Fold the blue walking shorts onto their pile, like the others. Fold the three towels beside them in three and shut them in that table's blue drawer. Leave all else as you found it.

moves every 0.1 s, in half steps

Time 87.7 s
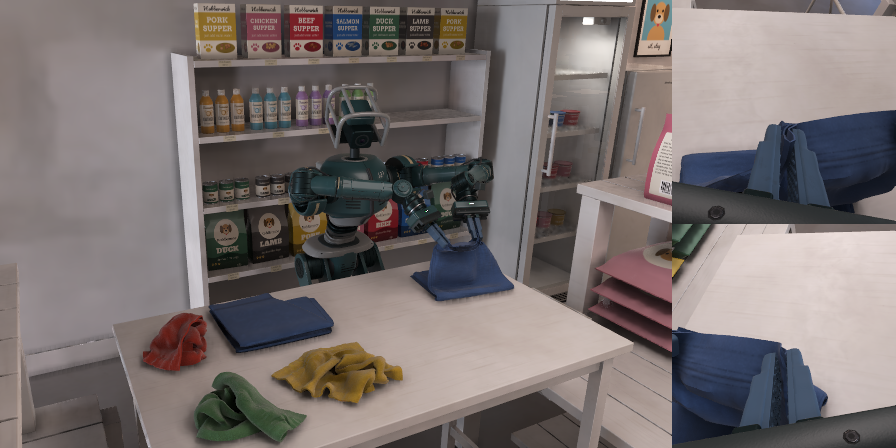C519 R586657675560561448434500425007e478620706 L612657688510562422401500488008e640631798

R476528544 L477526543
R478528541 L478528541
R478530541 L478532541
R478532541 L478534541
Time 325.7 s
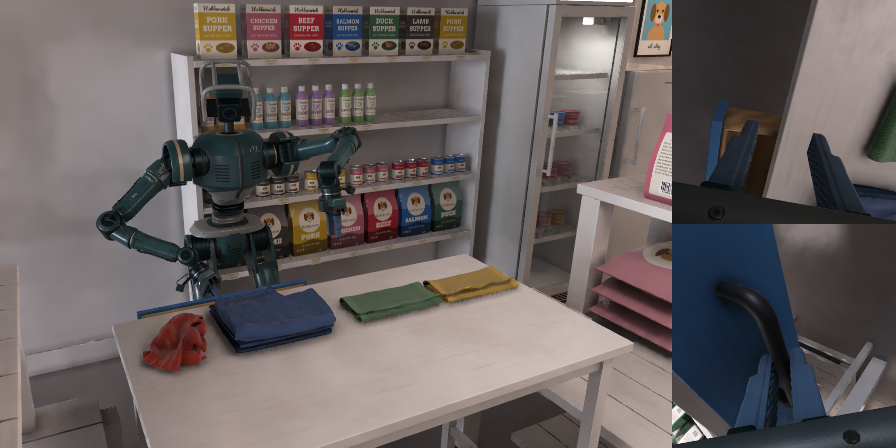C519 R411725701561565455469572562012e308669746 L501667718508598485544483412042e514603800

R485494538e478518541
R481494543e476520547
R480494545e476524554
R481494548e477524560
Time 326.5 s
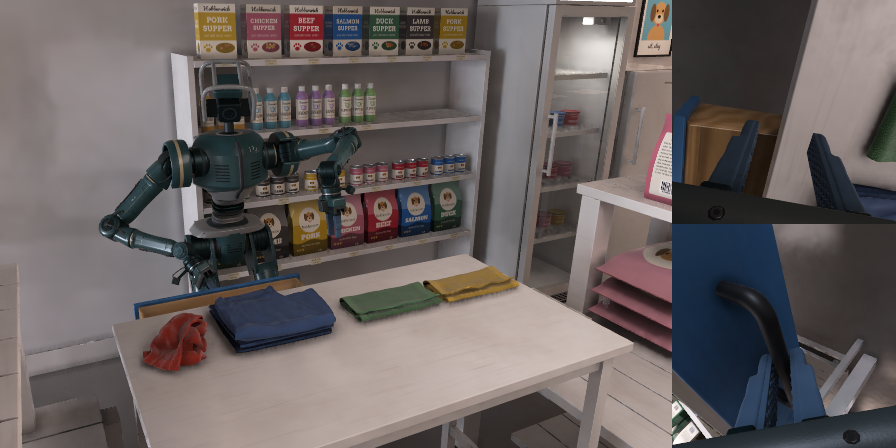C519 R404726715561566455468572562012e301679767 L501667718508598485544483412042e514603800

R482492546e485512566
R482492546e486510564
R481492548e486506564
R481492548e486502564
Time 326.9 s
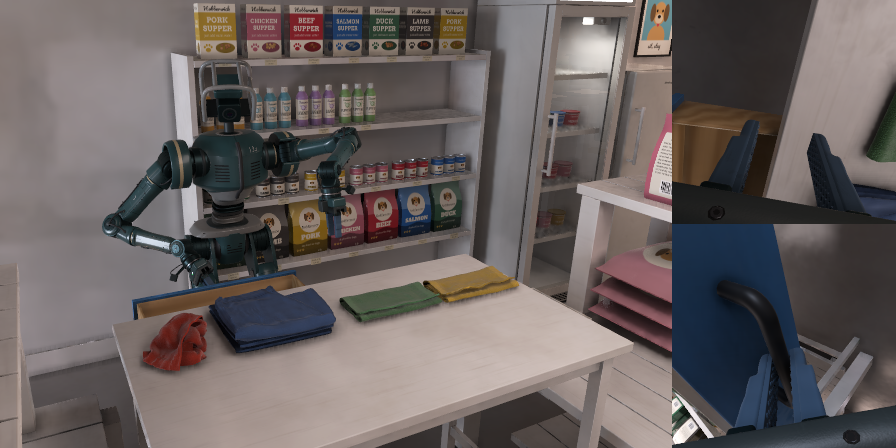C519 R400726722561565455468572561012e300682780 L501667718508598485544483412042e514603800

R482492546e487498562
R484492543e489496556
R487492540e490496549
R488492533e491494540
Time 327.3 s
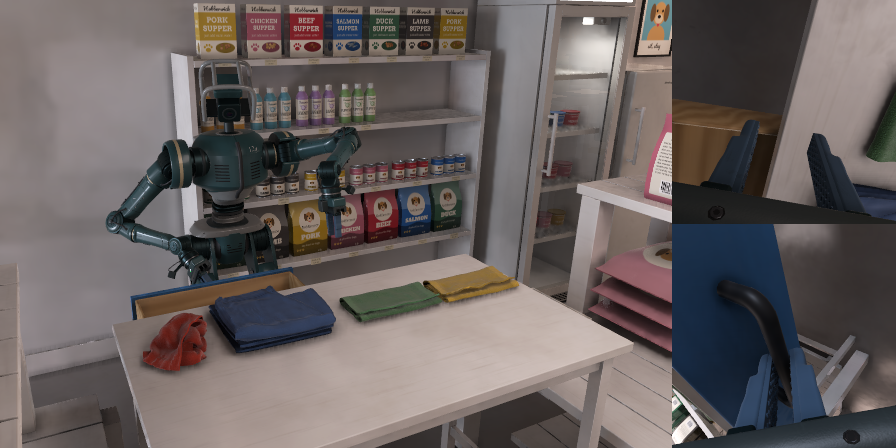C519 R397726728561565455468572561012e299682790 L501667718508598485544483412042e514603800

R490492527
R495492521501500498500
hold
hold
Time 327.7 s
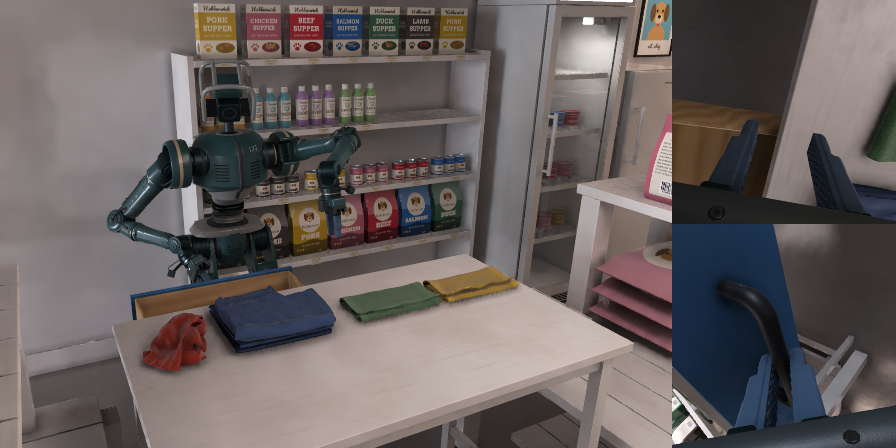C519 R396726730561565455468572562012e299682794 L501667718508598485544483412042e514603800

R500492510502500497516
R500494507e500502510
R499496504e504504515
R500502497e506506512
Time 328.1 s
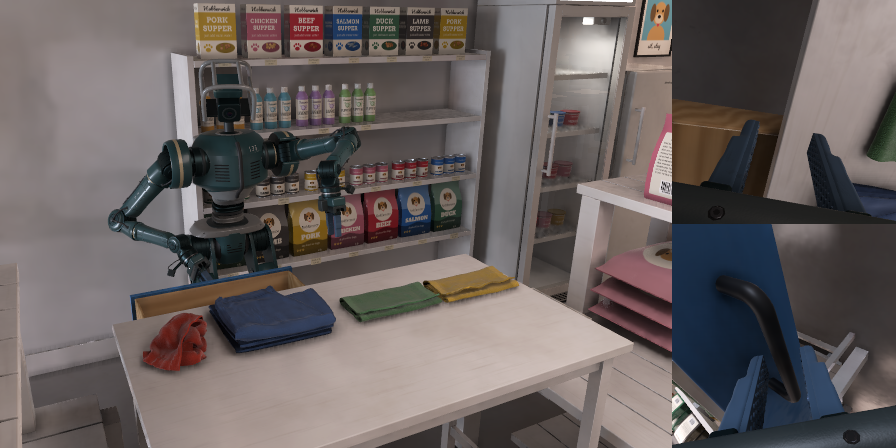C519 R396725731562565456469572562028e299682796 L501666719508598484544482412042e514603800

Re504504505
hold
hold
hold
R492492504500500503500e500498514
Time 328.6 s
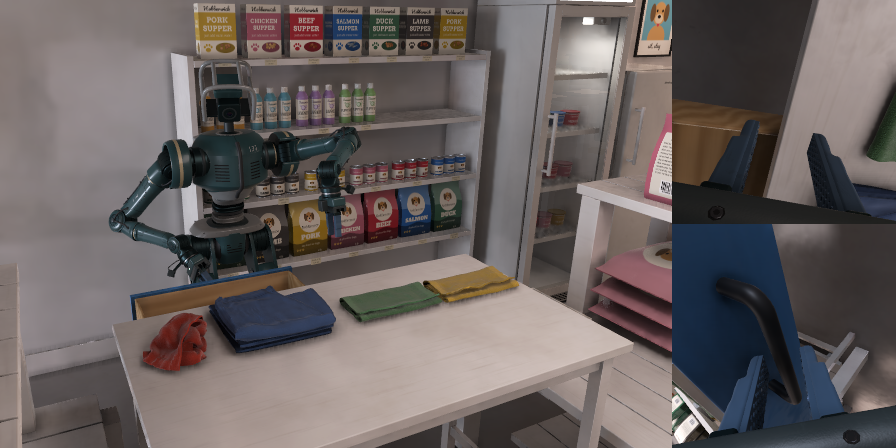C519 R396725730562565456469572562028e299683796 L501666719508598484544482412042e514603800

R483484510502500504500e499496526
R478476514505502506500e493492520
R481472513509504509500e492494504
R490470507513504512500e503504485
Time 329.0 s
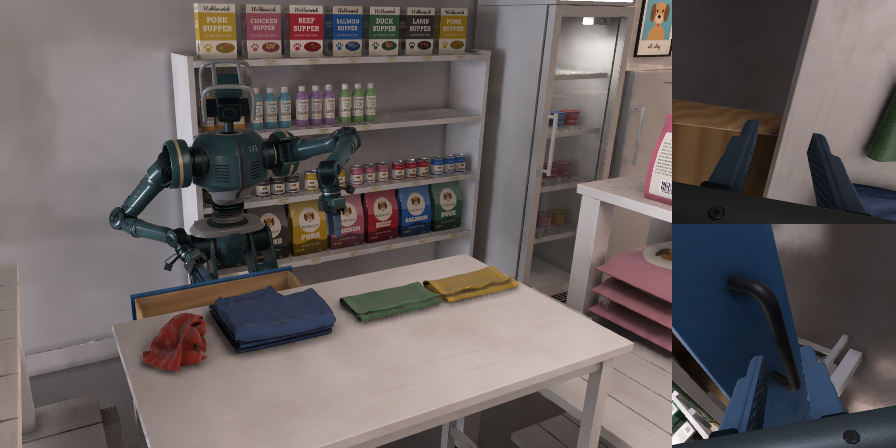C519 R392721733559569458467568565028e298681799 L501666719508598484544482412042e514603800

R498472503517504517500
R503474500518506520500
R506476499518506520503
R507474500516506519500
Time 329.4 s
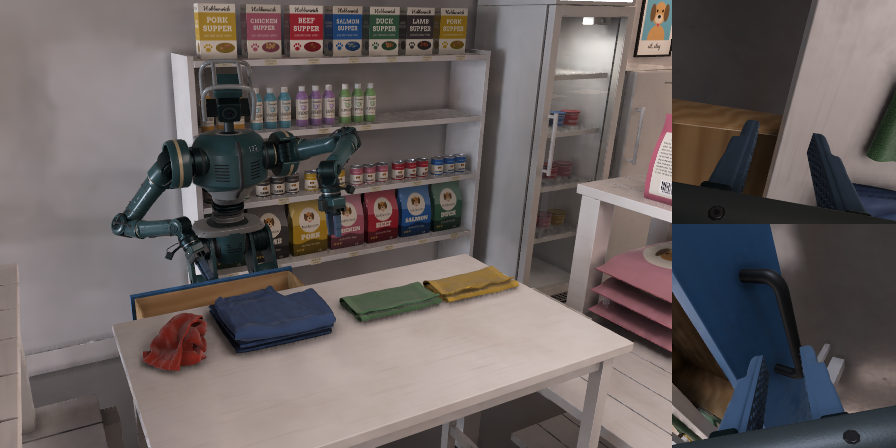C519 R393715733548581465462555575029e304686791 L501666719508598484544482412042e514603800

R506472499516506519504
R509468494518506520500
R513464489517504522503e559518407
R517460483515504523500e560500385
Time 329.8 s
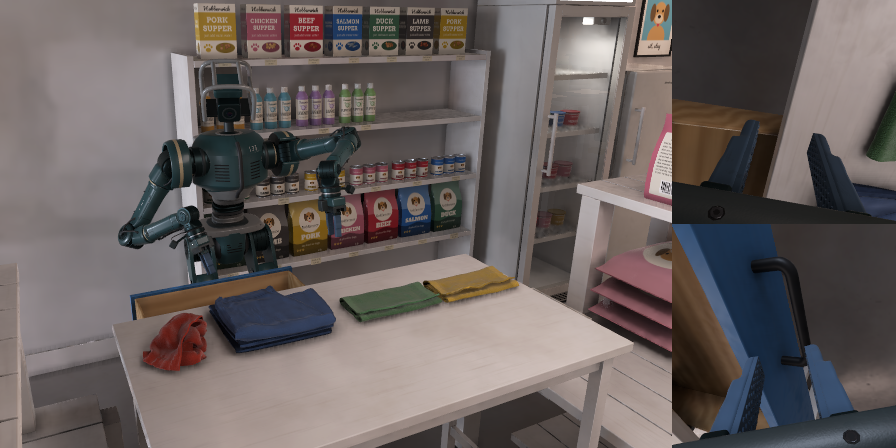C519 R395708732535590474459540582036e314691776 L501666719508598484544482412042e514603800

R522458476514504522504e559484375 L500500500500500500503
R525458471513504519500e560472381
R528458468512504518503e559462393 L500500500500500500504
R533458464508502516500e556454405 L497502498
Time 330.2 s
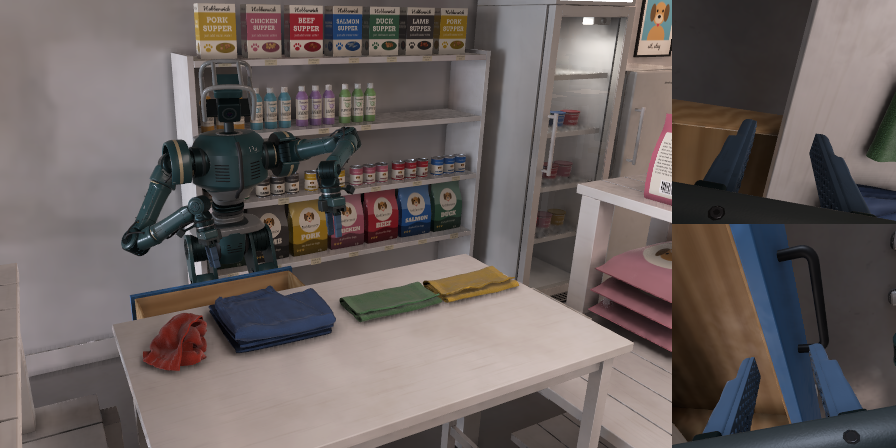C519 R400699727521596482457525586043e326686751 L501666719508598484544482412047e514603800

R538460461505502511503e549450417 L493504495
R543462457501502508500e546446425 L491508491
R545464454501502508503e547442430 L488508489500500500503
R548466450501500508500e545438437 L488508489
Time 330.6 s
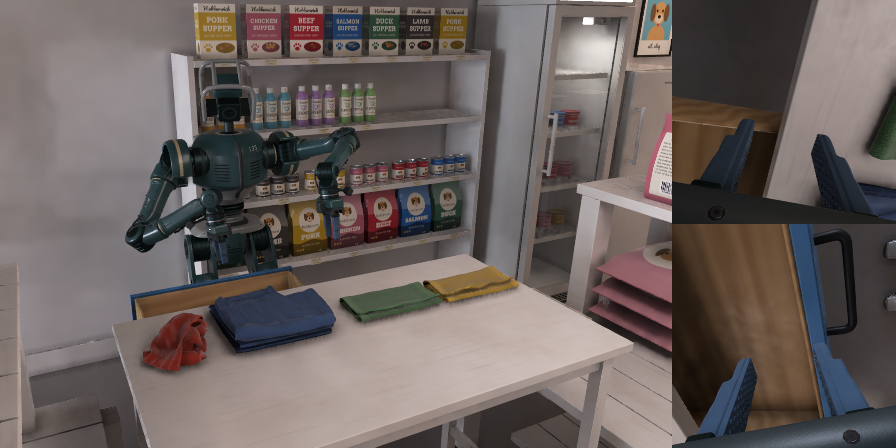C519 R409691718513598484456520588049e337675735 L499668717508598485544483412050e513603798

R546468449503500507503e543436443 L488508489
R546470449e539436452 L488508489
R545472451499502502500e533436460 L487508491500500500505
R545472451e530436465 L488508489
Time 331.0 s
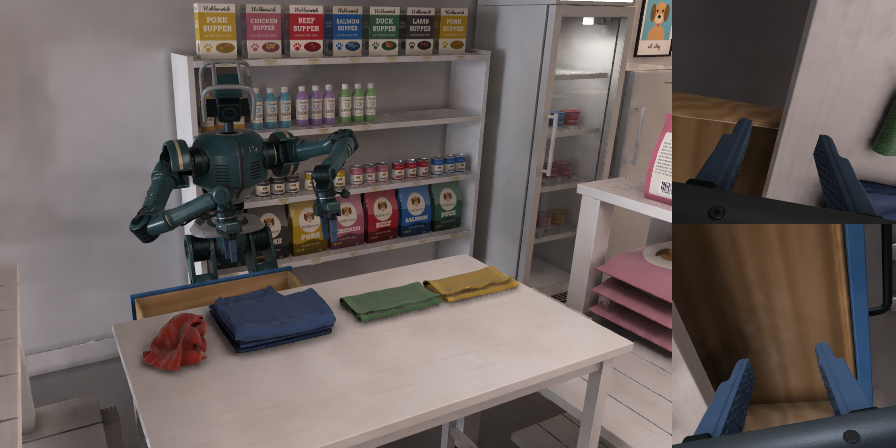C519 R418684707509599485456517588052e345661724 L497669715508598485544483412055e511604795

R543474450500500500505e529436469 L488510489
R544476448e531436473 L488510489
R544474448e538446481 L487508488499500502505
R544476448497500500500 L487510488
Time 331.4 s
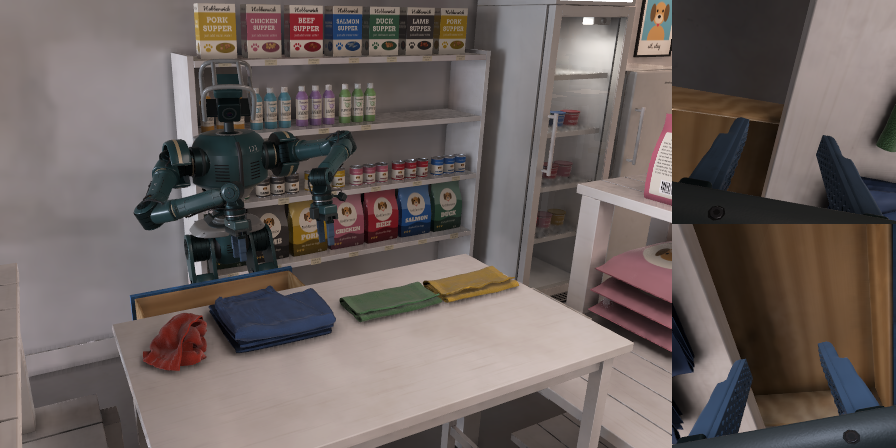C519 R427679696508599485456517588057e352649718 L494671713508598484544483412060e509605793

R544478448497500500504 L488510486
R540482450 L489510487
R533484457 L490508490
R525488469 L492506494
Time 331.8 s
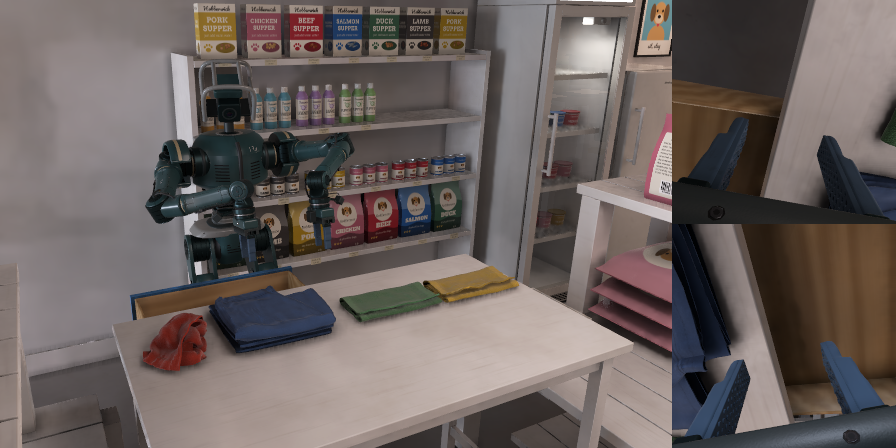C519 R435675686508599485456517588061e362643717 L491673710507598484544483412060e507607790

R518492478 L496504495500500500503
R509496487 L498502496
L498500499
hold
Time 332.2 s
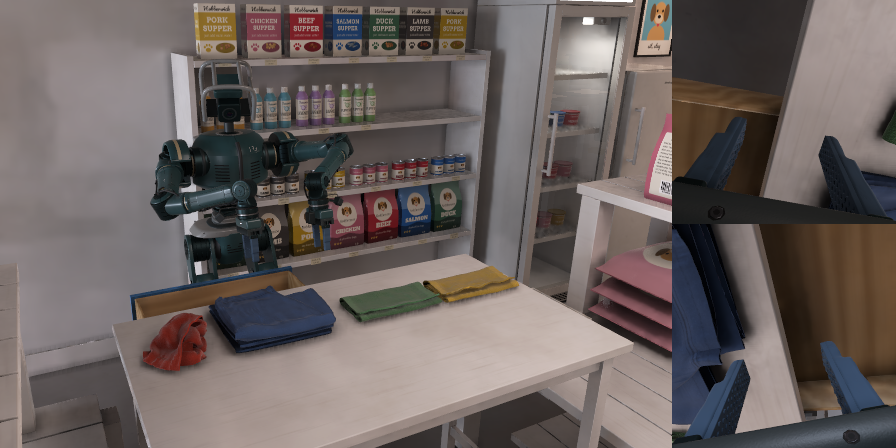C519 R438674683508599485456517588061e366641717 L491674710507598484544483412063e506607789

hold
hold
hold
B501501500
B504505500
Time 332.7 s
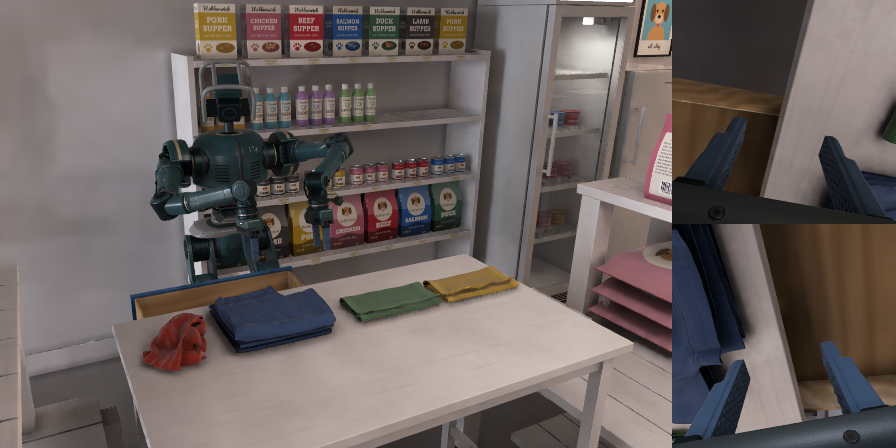C519 R438674683508598484456518588061e365641717 L491674710507598484544483412063e507607789

B509510500
B513516500
B517521500
B521525500
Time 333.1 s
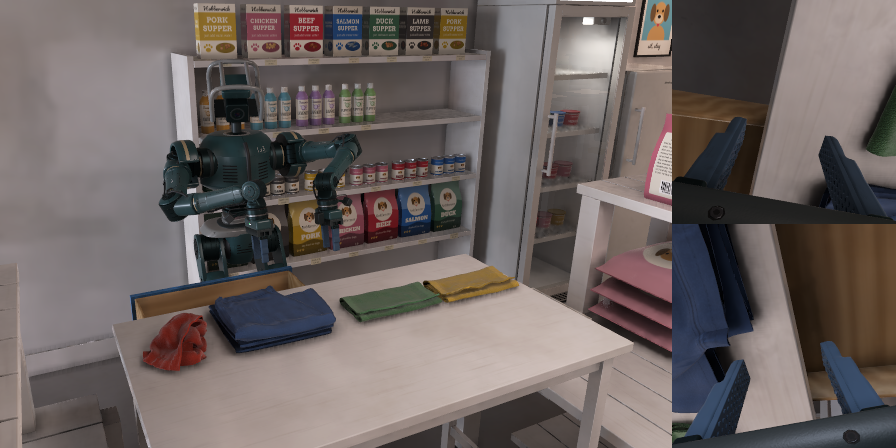C519 R447674681508598484456518588061e373641716 L500674708508598484544483412063e514607788

B525528500
B527532500
B529535500
B531537500
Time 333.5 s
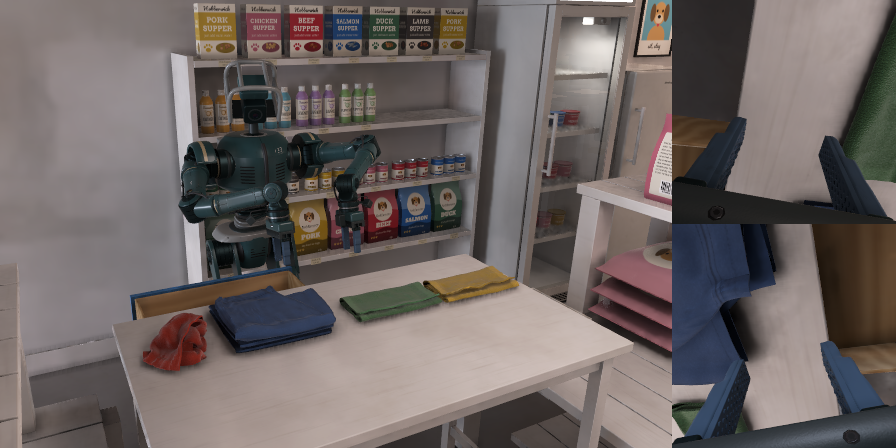C519 R464674677508598484456518588061e390641712 L518674703507598484544483412063e531607784

B532538500
B532538500
B531537500
B530536500
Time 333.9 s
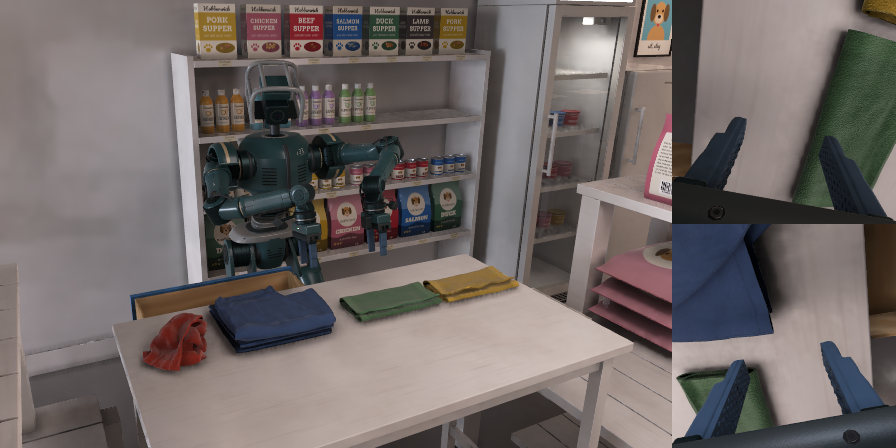C519 R485674672508598485456517588061e410641707 L538674698507598484544483412063e551607779

B529534500
B527532500
R500500500 B524528500
B520524500
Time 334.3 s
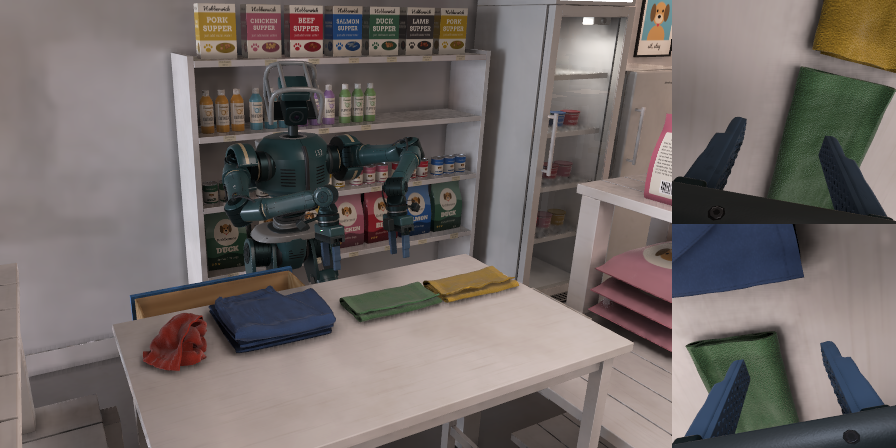C519 R501674668508598485456517588061e427641703 L555674694507599484544483412063e568607775

B516519500
B512515500
B508510500
hold
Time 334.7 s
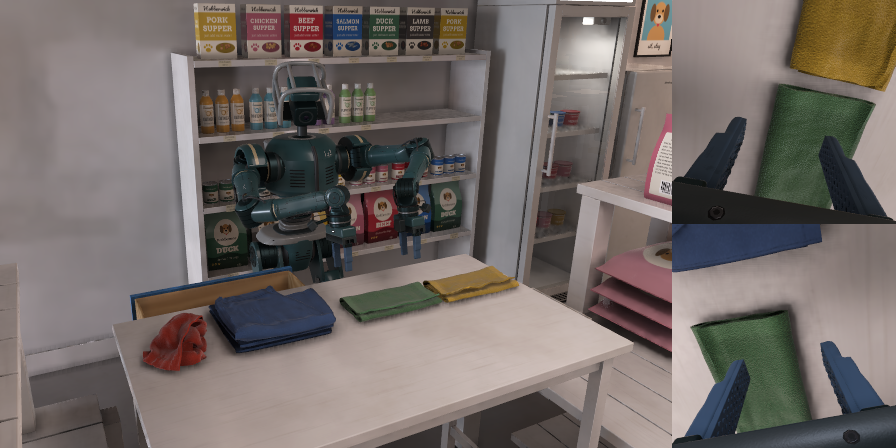C519 R508674666508598485456517588061e436641701 L562674693507599484544483412063e577607773

hold
hold
R503514492 L503514492
R509530484 L508530486
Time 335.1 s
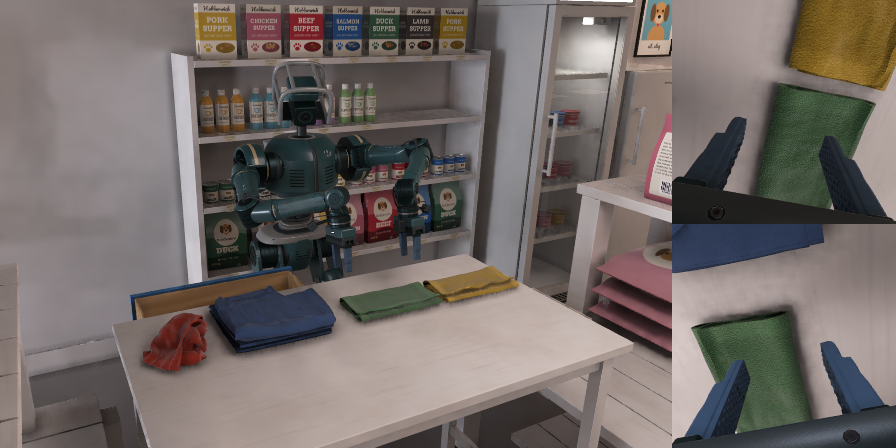C519 R508676665508598484456518588061e436641701 L562676692507598484544483412063e577608772

R511542478 L512542479
R511546478 L512546477
R510542480 L511542478
R510534483 L508536481501502498500
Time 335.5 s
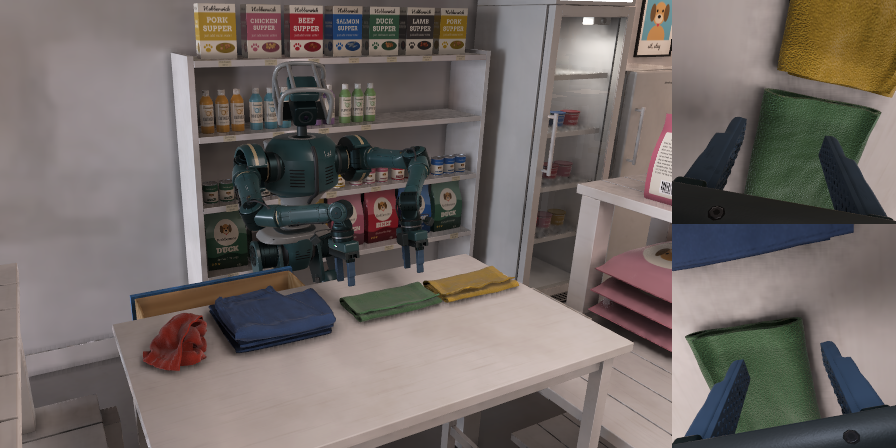C519 R511685661508599485456517588061e439644702 L564685687507599485545483412063e574614768

R505520489 L505520489
R502508497 L500508497498500499500
L500498500
hold
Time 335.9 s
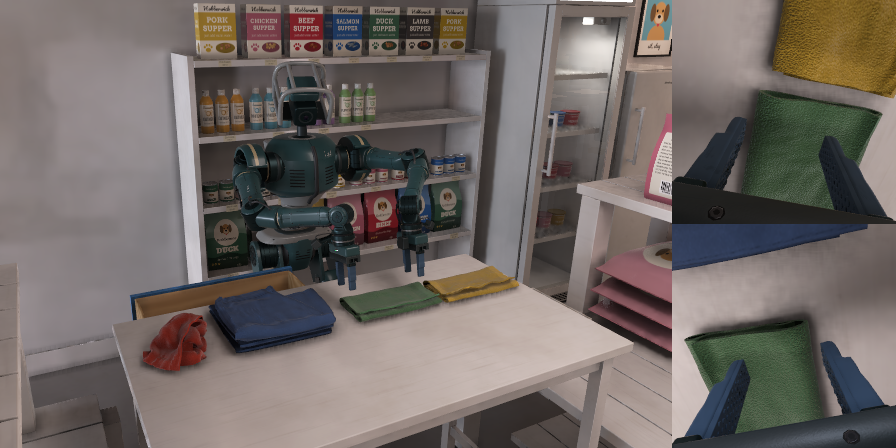C519 R511686660508598485456517588061e440644702 L564686687508598484544482412063e573616767

hold
hold
L502500501
R501498498 L503500500
hold
